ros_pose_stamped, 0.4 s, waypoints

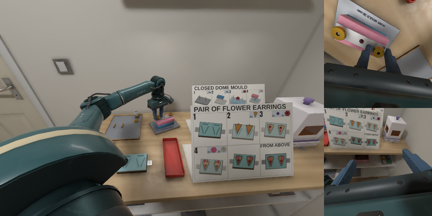R 299 -342 1128, 77 54 -34, 63 -67 38, 110. L 486 473 887, -1 0 -100, -99 11 1, 33. Base. Head 44 31. Camera 94 63 1286, 62 60 -51, 70 -72 0
right_pose: {position: {x: 0.2989, y: -0.3421, z: 1.1276}, orientation: {x: -0.713, y: -0.401, z: -0.573, w: 0.055}}
right_gripper: {position: 0.1100}
left_pose: {position: {x: 0.4860, y: 0.4735, z: 0.8865}, orientation: {x: 0.667, y: -0.745, z: -0.003, w: 0.003}}
left_gripper: {position: 0.0330}
base: {forward: 0.0000, left: 0.0000, turn_left: 0.000}
head: {pan: 0.769, tilt: 0.540}

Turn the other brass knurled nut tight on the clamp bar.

right_pose: {position: {x: 0.2990, y: -0.3421, z: 1.1273}, orientation: {x: -0.713, y: -0.401, z: -0.573, w: 0.055}}
left_pose: {position: {x: 0.4860, y: 0.4735, z: 0.8865}, orientation: {x: 0.937, y: -0.350, z: -0.001, w: 0.004}}
base: {forward: 0.0003, left: -0.0002, turn_left: -0.001}
head: {pan: 0.766, tilt: 0.540}
